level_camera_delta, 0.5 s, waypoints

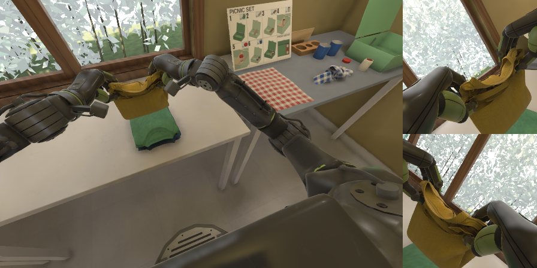R -144 311 452, -51 81 29, -59 -57 57, 6, tips 16 41 122, 21 62 125, 4 62 125, -12 58 122, -27 60 109. L -258 309 399, 14 79 59, 3 60 -80, 6, tips 16 -41 122, 21 -63 125, 4 -60 125, -12 -57 122, -28 -59 109. Base. Head -20 52. Camera 545, 0 79 61, 100 0 0

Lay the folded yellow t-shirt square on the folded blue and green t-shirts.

R458540605500499500494t500510496i499492498m500496498r500499499l500499500 L454539601501498500494t500491496i500508497m500503499r500500500l500500500 B500500500
